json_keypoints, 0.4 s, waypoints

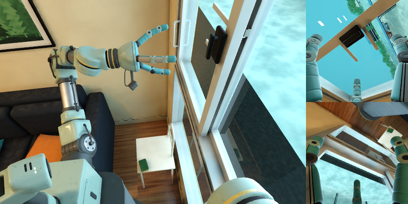R 422 -96 1453, 0 0 -100, 0 100 0, 142, tips 0 -82 147, 71 41 147, -71 41 147. L 398 349 1616, 100 0 0, 0 10 -99, 142, tips 0 82 146, 72 -41 146, -71 -41 146. Camera 324 -108 1936, 3 64 -77, 99 -10 -5
{"right": {"points": [422.2, -95.8, 1573.1, 422.0, -176.9, 1453.2, 422.0, -14.8, 1453.1], "thumb": [0.0, -81.8, 146.7], "index": [70.7, 40.8, 146.7], "middle": [-70.7, 40.8, 146.7]}, "left": {"points": [278.5, 349.5, 1616.1, 398.7, 357.4, 1535.8, 398.2, 340.6, 1697.0], "thumb": [0.0, 82.2, 146.2], "index": [71.7, -41.0, 146.2], "middle": [-71.1, -41.0, 146.4]}}

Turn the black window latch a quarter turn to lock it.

{"right": {"points": [422.7, -97.0, 1572.9, 422.6, -178.0, 1452.9, 422.6, -15.9, 1452.9]}, "left": {"points": [277.9, 348.9, 1615.4, 397.8, 356.9, 1534.6, 398.0, 340.0, 1695.9], "thumb": [0.0, 82.1, 146.3], "index": [71.4, -40.7, 146.4], "middle": [-71.3, -41.2, 146.2]}}
